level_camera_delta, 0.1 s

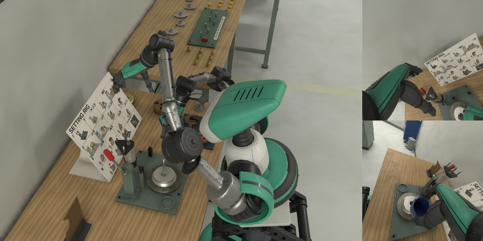R -17 1105 1114, 10 99 -10, -70 0 -71, 45, tips 15 15 125, 24 75 126, 6 75 125, -10 43 55, -22 42 51. L -157 841 1094, 0 100 0, 99 0 -13, 96, tips 15 12 123, 21 -106 124, 4 -106 125, -13 -107 122, -28 -104 102. Base. Camera 1321, 1 67 74, 100 -1 0

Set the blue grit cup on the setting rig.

R485518439500500501485t500514498i499492499m500492498r500500500l501499501 L500500499500500500500 B500500500
